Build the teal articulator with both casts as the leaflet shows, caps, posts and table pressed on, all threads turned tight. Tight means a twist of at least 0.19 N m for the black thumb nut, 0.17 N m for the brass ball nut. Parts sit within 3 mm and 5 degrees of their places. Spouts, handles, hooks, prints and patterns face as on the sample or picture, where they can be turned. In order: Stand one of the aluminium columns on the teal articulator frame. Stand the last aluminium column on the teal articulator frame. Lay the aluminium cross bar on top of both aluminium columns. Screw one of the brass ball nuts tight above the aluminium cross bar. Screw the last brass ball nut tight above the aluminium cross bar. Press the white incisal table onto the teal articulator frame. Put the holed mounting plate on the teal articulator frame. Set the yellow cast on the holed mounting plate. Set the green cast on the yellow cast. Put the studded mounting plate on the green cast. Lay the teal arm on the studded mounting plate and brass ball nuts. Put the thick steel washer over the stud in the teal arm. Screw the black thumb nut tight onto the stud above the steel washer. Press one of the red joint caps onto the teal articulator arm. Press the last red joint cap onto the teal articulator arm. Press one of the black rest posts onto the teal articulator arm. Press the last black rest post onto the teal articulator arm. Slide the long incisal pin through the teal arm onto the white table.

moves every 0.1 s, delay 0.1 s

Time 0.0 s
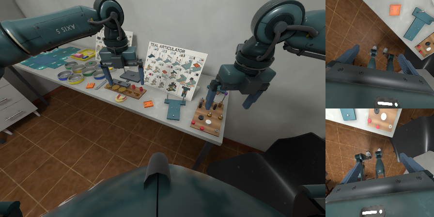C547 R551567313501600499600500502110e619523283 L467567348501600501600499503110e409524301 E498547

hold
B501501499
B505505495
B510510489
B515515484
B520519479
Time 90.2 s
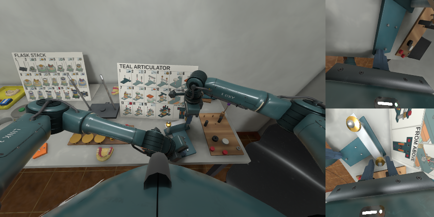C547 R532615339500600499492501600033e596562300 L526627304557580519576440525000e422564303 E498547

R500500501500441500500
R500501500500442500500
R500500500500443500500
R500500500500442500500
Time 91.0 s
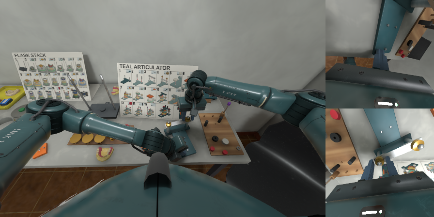C547 R532614339500600499402500481033e597557301 L526627304557580519576440525000e422564303 E498547

R500501500500442500500
R500501501500442500500
R500500500500442500500
R500500500500442501500
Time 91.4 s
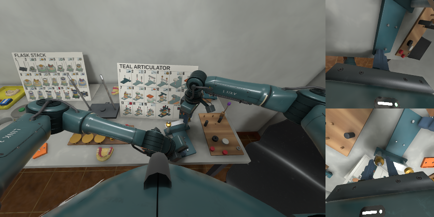C547 R532615339501600499448500414033e597555302 L526627304557580519576440525000e422564303 E498547

R500500500500442501500e500492502
R501501501500442500500
R501500501500442500500
R500500500500442500500
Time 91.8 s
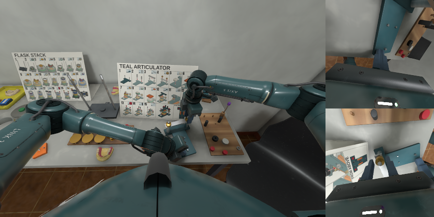C547 R532614339500600499528499404033e597552302 L526627304557580519576440525000e422564303 E498547

R500500500500441500500
R500500500500441500500
R500500501500442500500
R500500501500442500500
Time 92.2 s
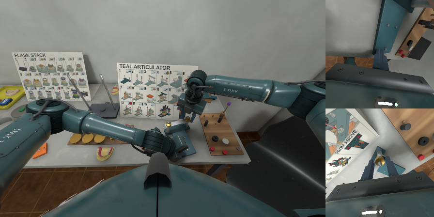C547 R532614339500600499590499457033e597550303 L526627304557580519576440525000e422564303 E498547

R500501500500442500500
R500501500500442500500
R500500500500442500500
R501500500500445500500
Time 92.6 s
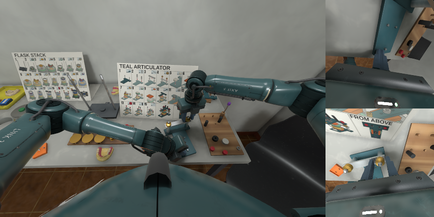C547 R532615339500600499592500538033e597549303 L526627304557580519576440525000e422564303 E498547

R501500500500465500500
R500500501500487500500
R500500501500498500500
R500501500500500500467
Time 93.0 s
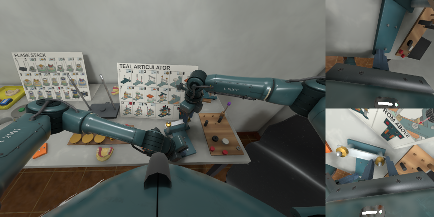C547 R532614339500600499569500573033e597548303 L526627304557580519576440525000e422564303 E498547

hold
hold
R500500500
R500500500500504500500
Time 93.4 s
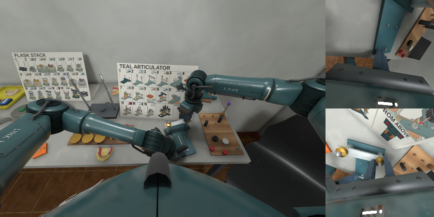C547 R532614339500600500569500572023e597548303 L526627304557580519576440525000e422564303 E498547

R500500500500523501500
R500500500500544501500e500500500
R500500500499555500500
R500500500499558500500
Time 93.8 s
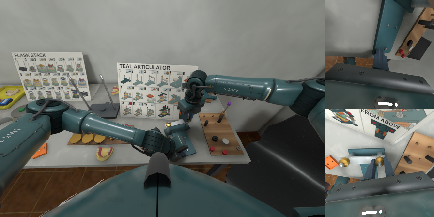C547 R532614339500600500592500539023e597548303 L526627304557580519576440525000e422564303 E498547

R500500500500559501500
R500500500500559501500
R499500500500559501500
R499500500500559501500
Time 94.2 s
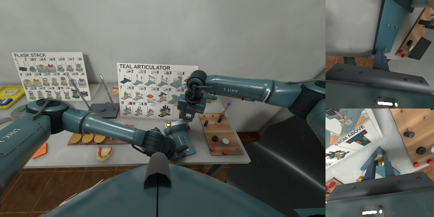C547 R532614339500600500590499457023e597550303 L526627304557580519576440525000e422564303 E498547

R499500500500558501500
R499500500500558501500
R499500500500558501500
R499500500500558501500e501502499
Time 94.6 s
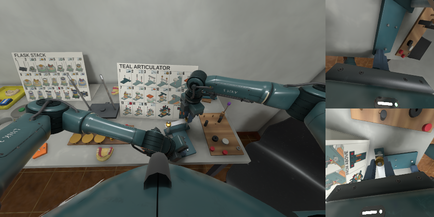C547 R532615339501600499529499404023e597552302 L526627304557580519576440525000e422564303 E498547

R499500500500559501500
R499500500500558501500
R499500500500557500500
R499500501500558500500
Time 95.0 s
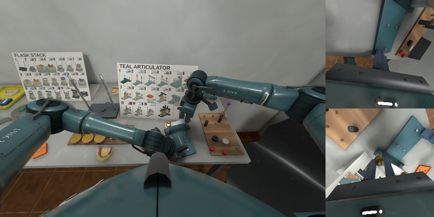C547 R532615339500600499448500415023e597553302 L526627304557580519576440525000e422564303 E498547

R499500501500559500500
R499500501500558500500
R499500501500558500500
R499499501500558500500
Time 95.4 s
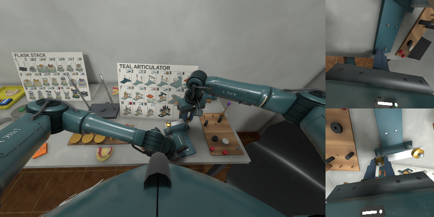C547 R532615339500600499402500482023e597556301 L526627304557580519576440525000e422563303 E498547

R499499501500558500500
R499499501500558500500e500503499
R500499501500558500500
R500499501500559500500
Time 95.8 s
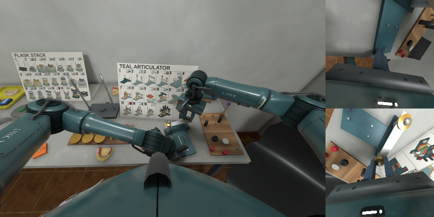C547 R532615339500600499420501561023e596558301 L526627304557580519576440525000e422564303 E498547

R500499501500558500500
R500499500500559500500
R500499500500558500500
R500499500500555500500
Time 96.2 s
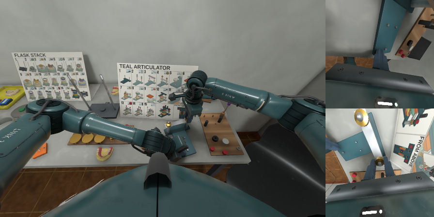C547 R532615339500600500492500600023e596561300 L526627304557580518576440525000e422564303 E498547

R500499500500535500500
hold
hold
hold
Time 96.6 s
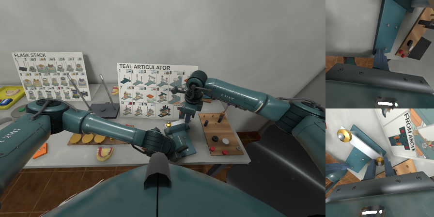C547 R532615339500600500533500594023e596563299 L526627304557580518576440525000e422564303 E498547

hold
R500499500500500500510
hold
hold
hold
